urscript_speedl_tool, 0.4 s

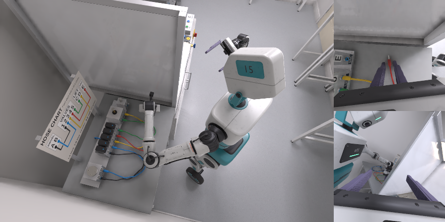R 299 890 794, -77 7 -64, -61 -39 69, 128. L -108 1194 599, -6 93 35, 100 6 2, 28. Base. Camera 1243, 1 89 45, 100 -1 0

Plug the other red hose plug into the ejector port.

speedl(in_tool([0.000, 0.000, 0.000, 0.00, 0.00, 0.00]), a=5) # right
rq_move(0) # right
speedl(in_tool([-0.010, -0.002, 0.067, 0.00, 0.00, 0.00]), a=5) # left
rq_move(199) # left
set_base([0.000, 0.000, 0.000])
